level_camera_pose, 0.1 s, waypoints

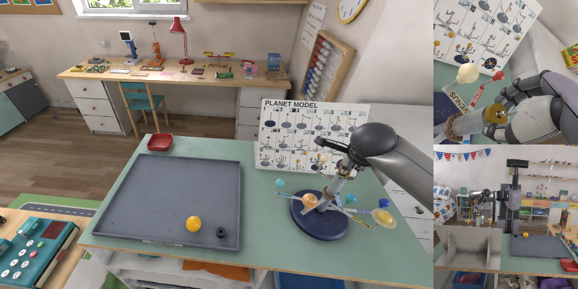R 357 408 355, 0 100 0, 72 0 69, 24, tips 13 21 105, 20 57 105, 5 58 105, -9 34 55. Base. Head -8 41. Camera 1440, 0 65 76, 100 0 0
R589602339500600500572500569024t500500500i500500500m500500500r500500500 B500500500 E500500

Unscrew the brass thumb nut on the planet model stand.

R589602339500600499538501592007t502520494i499492498m499491497r500500497 B501500500
